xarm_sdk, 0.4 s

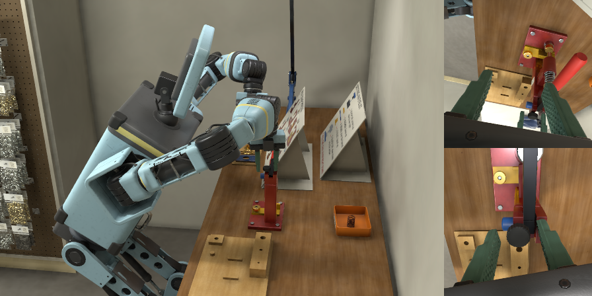R 467 -21 214, 0 0 -100, 97 22 0, 44. L 389 192 260, 0 -50 -87, 100 1 -1, 60. Base. Camera 618 -1642 1041, -16 89 -42, 99 17 -3
right.set_servo_cartesian([467.0, -21.1, 213.6, 179.8, 0.2, 102.9])
right.set_gripper_position(342)
left.set_servo_cartesian([388.7, 192.3, 259.9, -179.4, 29.7, 90.7])
left.set_gripper_position(460)
base.move(0.0, 0.0, 0.0)

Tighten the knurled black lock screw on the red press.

right.set_servo_cartesian([457.1, -26.8, 243.4, 179.8, 0.1, 105.6])
right.set_gripper_position(620)
left.set_servo_cartesian([388.8, 192.3, 259.8, -179.4, 29.7, 90.7])
base.move(-0.1, 0.0, 0.0)
